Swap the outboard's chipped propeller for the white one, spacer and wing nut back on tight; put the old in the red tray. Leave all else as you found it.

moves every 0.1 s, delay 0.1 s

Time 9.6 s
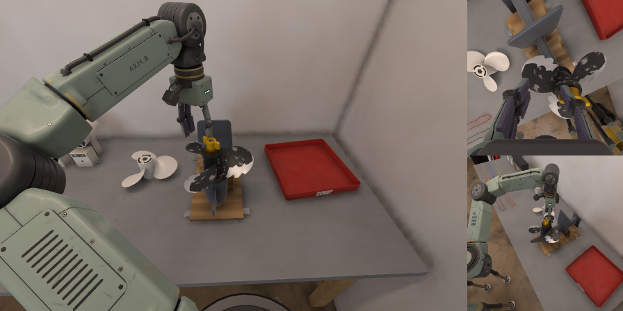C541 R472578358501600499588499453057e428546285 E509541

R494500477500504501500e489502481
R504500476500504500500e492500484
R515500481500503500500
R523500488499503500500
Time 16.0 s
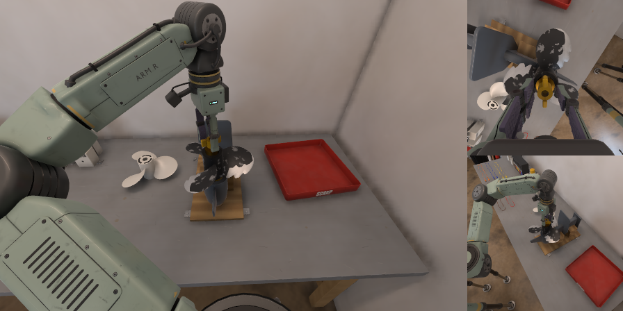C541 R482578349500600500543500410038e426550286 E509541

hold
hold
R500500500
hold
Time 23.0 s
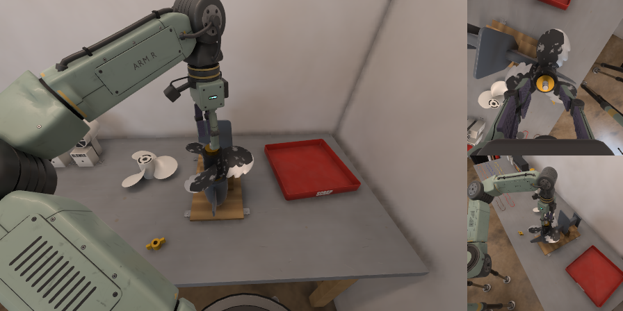C541 R482576349500600499543499410054e428543283 E509541

R499517500501500500475
R499508500
hold
hold
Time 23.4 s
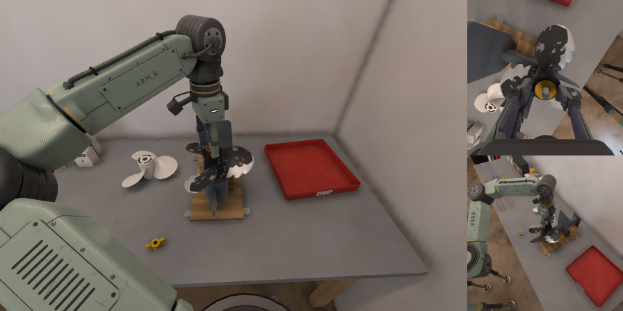C541 R482582349500600500543500410046e426547283 E509541

hold
hold
R500492500e502494499
R500483500500500500492e505490500
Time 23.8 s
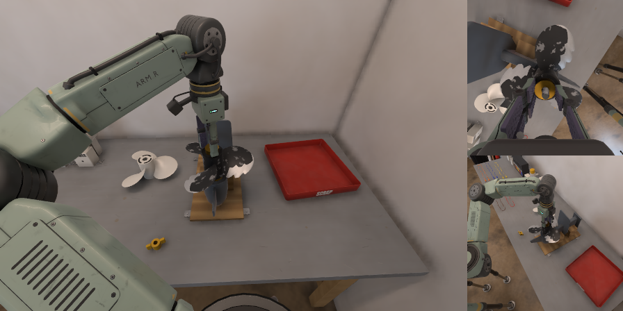C541 R482582349500600500543500410035e426547283 E509541

R500478500e506489500
R499478500e505490499
R491480497e501492495
R480484494e495497488
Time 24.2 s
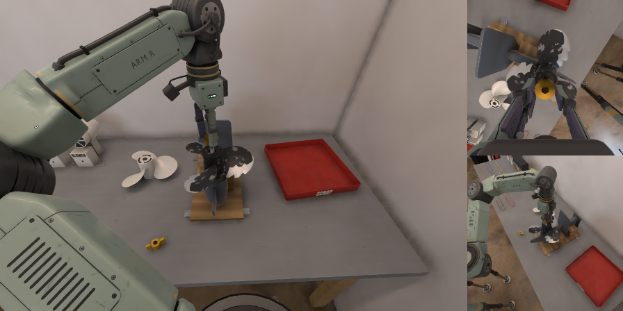C541 R481573349500600500543500410035e428543283 E509541

R466491490e488504480
R455497487e484509474
R451500485e483511471
R449502484e487503466
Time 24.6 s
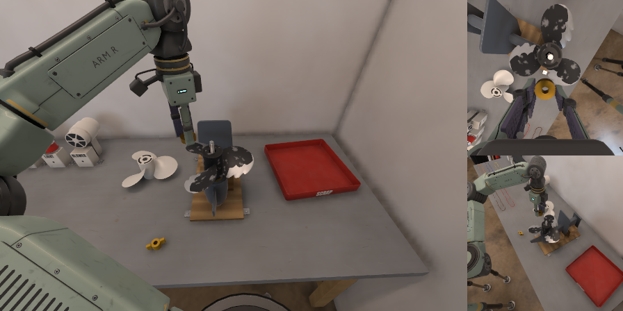C541 R466570344500600500543500410035e424544275 E509541

R451506485e490499464
R452510485e490505468
R455520486e491507468
R459530488e493506469
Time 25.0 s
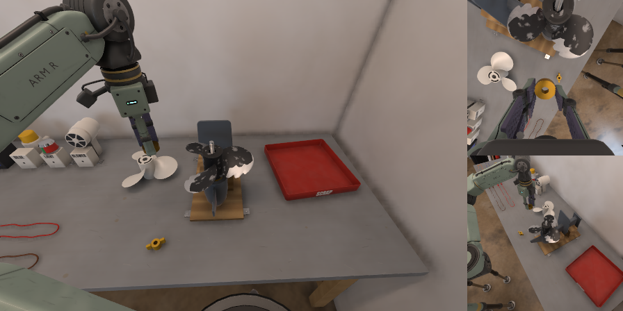C541 R445573338500600500543500410035e418547260 E509541

R467539490e492513475
R475544493e490523482
R483549495e490527486
R488551496e491528489
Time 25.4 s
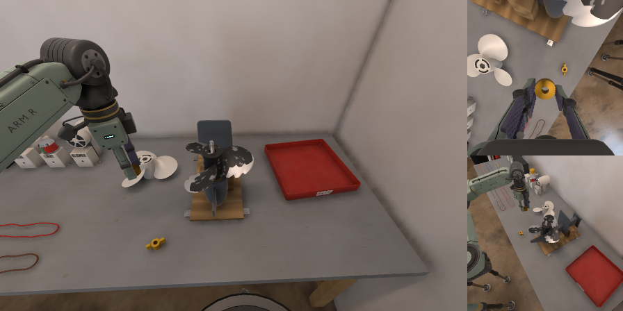C541 R431591334500600500543500410035e414553249 E509541

R493552497e493525491
R496552498e494526494
R498552499e495526496
R499553500e496526498
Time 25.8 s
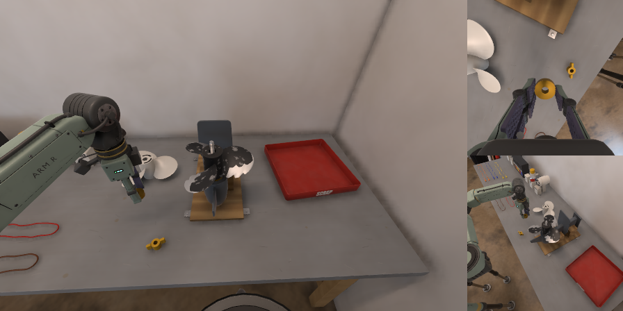C541 R429611333500600500543500410035e411564245 E509541

R500551500e497525499
R500550500e497525498
R500544500e498523499
R500537500e499520498
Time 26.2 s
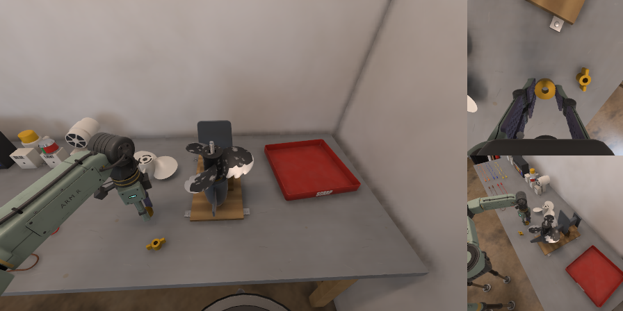C541 R428637333500600500543500410035e409576245 E509541

R500526500e500512501
R500516500500500500519
R500507499
R500502500
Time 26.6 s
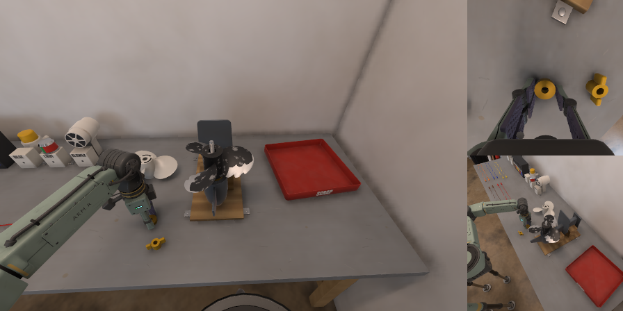C541 R428646333500600500543500410039e409582244 E509541

hold
hold
hold
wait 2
R500493500
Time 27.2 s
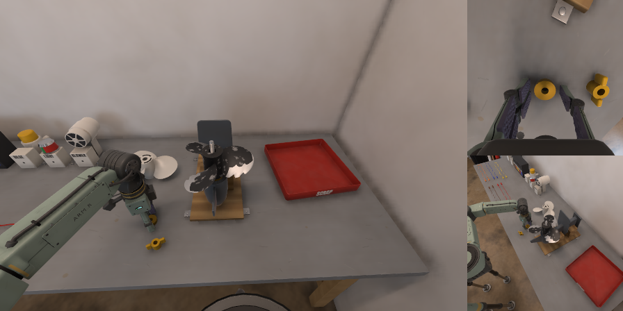C541 R428646333500600500543500410054e409582244 E509541

R500484500500500500520
R500469500
R500455499e501478500
R500446500e502471501
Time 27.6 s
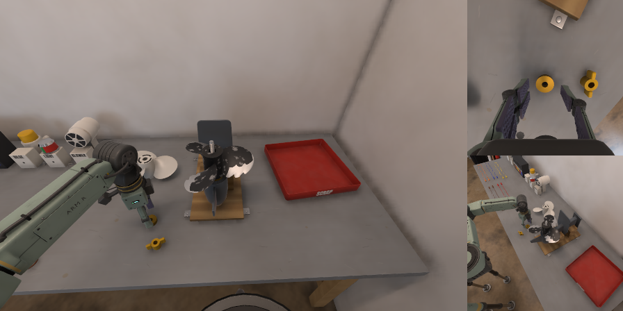C541 R428637333500600500543500410061e409579244 E509541

R500445500e503471502
R500442501e504472504
R501443501e505472505
R504444501e506471506
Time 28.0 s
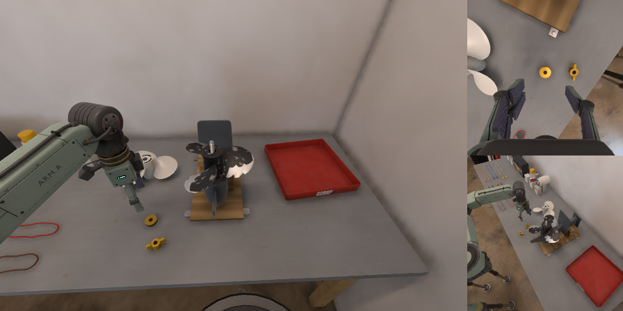C541 R428612333500600500543500410074e410567245 E509541

R507443502e508470509
R512446504e509471512
R517447506e510472514
R525452508e512472518
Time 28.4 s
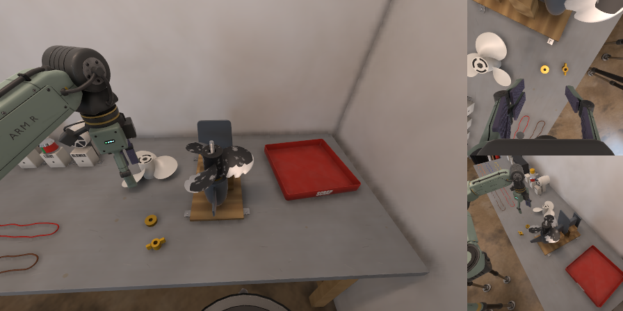C541 R432588334500600500543500410074e414554248 E509541

R534458510e511479524
R543469513e509490532
R550479515e508498538
R552490517
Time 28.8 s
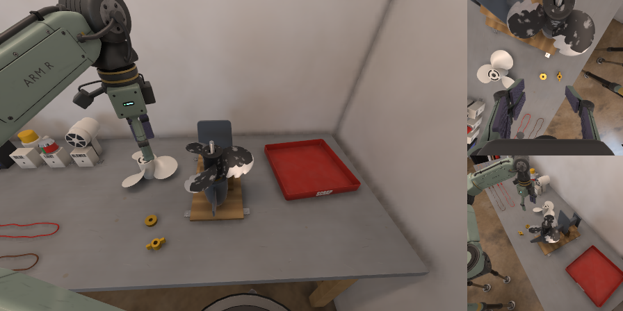C541 R448571338500600500543500410074e418545259 E509541

R555496517
R555499516e516495537
R552501516e516496534
R542507513e514497526
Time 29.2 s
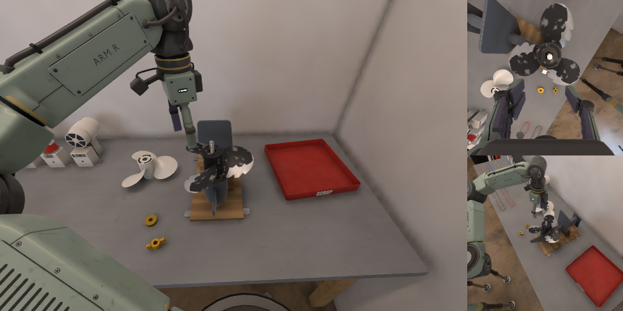C541 R471569345499600500543500410074e424543275 E509541

R530515509e508501517
R514528504e498511507
R505538502e492517502
R500534501e491516499
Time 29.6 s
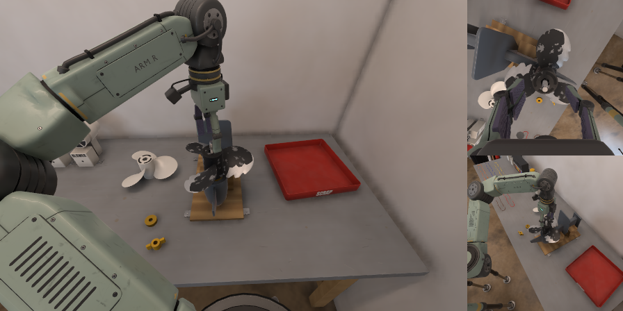C541 R482578349499600500543500410074e428544283 E509541

R500520500
R500511499
R499507500500500500475
R499504500
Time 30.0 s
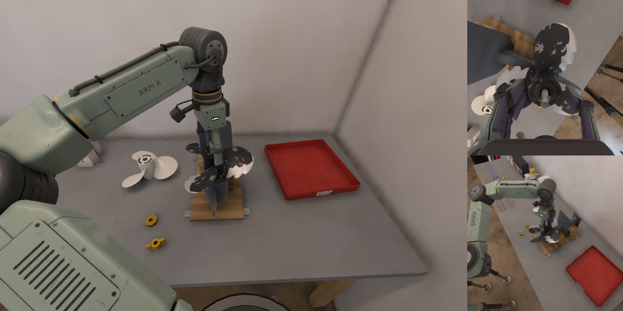C541 R483587349500600500543500410074e425549283 E509541

R500501500
hold
hold
hold
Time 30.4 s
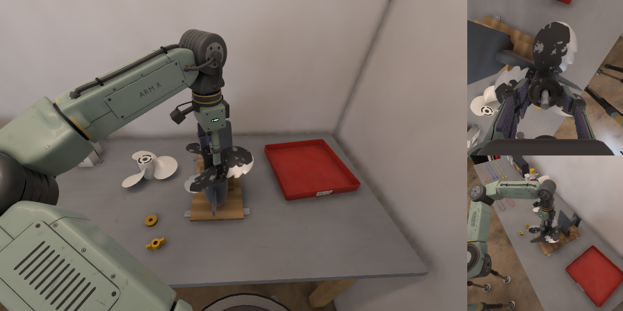C541 R482588349500600500543500410057e425550283 E509541

R500488500
R500475500
R500462500e509482499
R500454500501500500490e512477499
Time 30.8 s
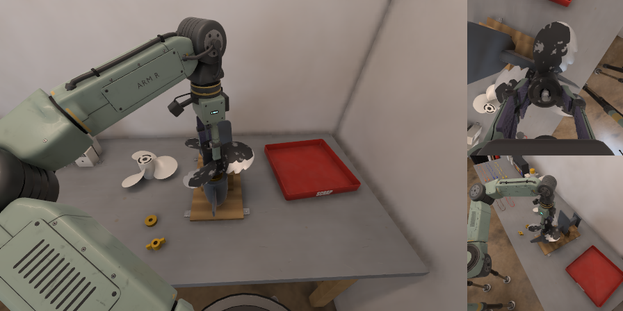C541 R482581349500600499543499410056e426548283 E509541

R500451500e513477501
R500451500e513480503
R500460500e511488506
R501470500
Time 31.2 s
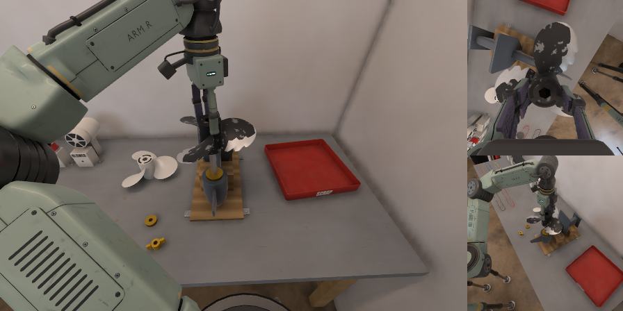C541 R482561349500600500543500410056e431539284 E509541

R506481503
R513487506
R523491511
R533494515
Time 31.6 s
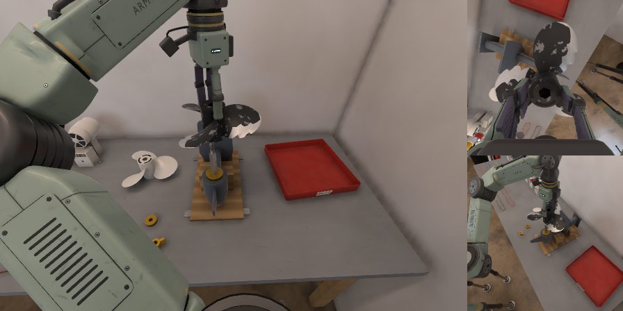C541 R486554351500600500543500410056e436535287 E509541

R542497520
R547500522
R549502523e536494528
R549503523e538495526
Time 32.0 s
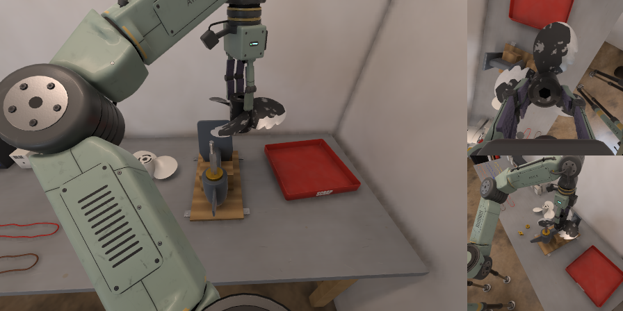C541 R504553359500600500543500410056e448533299 E509541

R550504524e540498526
R549506524e541501525
R550509523e542504524
R549511523e543506523
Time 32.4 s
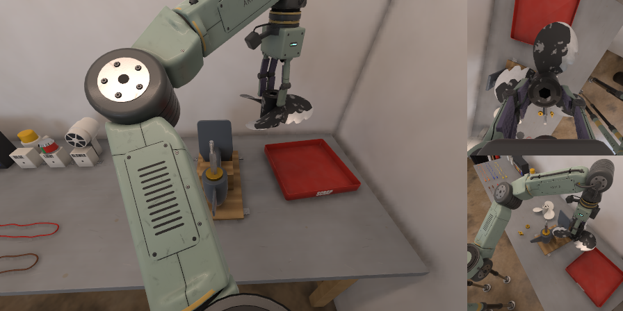C541 R526556369500600500543500410056e465532310 E509541

R547514523e543508520
R546516522e544510518
R544519521e543512515
R542521520e542514513
